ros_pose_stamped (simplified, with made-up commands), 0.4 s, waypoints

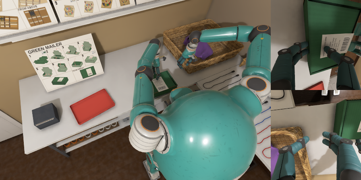R 456 -266 131, 0 0 -100, -1 100 0, 36, tips 0 -27 146, 12 26 147, -12 26 147. L 483 -62 70, -32 1 -95, -95 1 32, 42, tips 0 31 146, 12 -28 147, -12 -28 147. Base. Camera -119 346 936, 52 -22 -83, -37 -93 2
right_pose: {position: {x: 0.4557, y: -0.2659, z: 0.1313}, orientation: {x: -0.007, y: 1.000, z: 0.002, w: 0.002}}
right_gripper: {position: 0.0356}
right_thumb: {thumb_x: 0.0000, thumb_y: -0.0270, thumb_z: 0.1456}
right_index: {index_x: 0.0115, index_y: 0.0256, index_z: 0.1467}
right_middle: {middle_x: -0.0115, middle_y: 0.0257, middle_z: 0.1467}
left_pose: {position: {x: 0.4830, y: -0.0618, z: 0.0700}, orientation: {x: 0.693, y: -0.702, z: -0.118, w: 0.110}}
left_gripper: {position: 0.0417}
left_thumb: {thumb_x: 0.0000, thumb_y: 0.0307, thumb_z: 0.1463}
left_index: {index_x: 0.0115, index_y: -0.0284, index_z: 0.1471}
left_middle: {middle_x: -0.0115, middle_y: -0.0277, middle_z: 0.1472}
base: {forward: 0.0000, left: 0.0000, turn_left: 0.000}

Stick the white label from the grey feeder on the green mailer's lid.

right_pose: {position: {x: 0.4557, y: -0.2660, z: 0.1317}, orientation: {x: -0.011, y: 1.000, z: 0.002, w: 0.001}}
right_gripper: {position: 0.0351}
right_thumb: {thumb_x: 0.0000, thumb_y: -0.0270, thumb_z: 0.1457}
right_index: {index_x: 0.0115, index_y: 0.0252, index_z: 0.1470}
right_middle: {middle_x: -0.0115, middle_y: 0.0253, middle_z: 0.1472}
left_pose: {position: {x: 0.4867, y: -0.0620, z: 0.0681}, orientation: {x: 0.695, y: -0.702, z: -0.115, w: 0.105}}
left_gripper: {position: 0.0255}
left_thumb: {thumb_x: 0.0000, thumb_y: 0.0236, thumb_z: 0.1452}
left_index: {index_x: 0.0115, index_y: -0.0287, index_z: 0.1461}
left_middle: {middle_x: -0.0115, middle_y: -0.0271, middle_z: 0.1470}
base: {forward: 0.0001, left: -0.0004, turn_left: -0.001}
